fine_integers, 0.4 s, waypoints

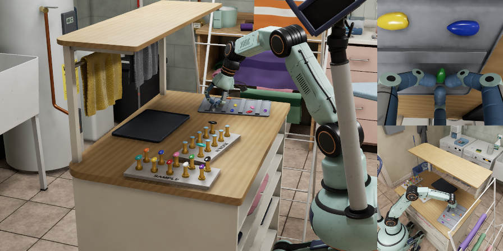R 502 -346 866, 32 5 -95, 35 92 17, 13, tips 0 -15 132, 13 9 132, -10 6 131. Base. Camera -60 1735 1600, 29 -89 -36, -95 -31 0
50220,-34563,86607,5394,27718,1603,1272,0,-1543,13245,1291,910,13235,-1033,582,13053,0,0,0

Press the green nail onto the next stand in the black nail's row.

49645,-31765,88845,8940,27409,1880,876,0,-1274,13133,1077,595,13006,-1028,578,13113,-86,10,0
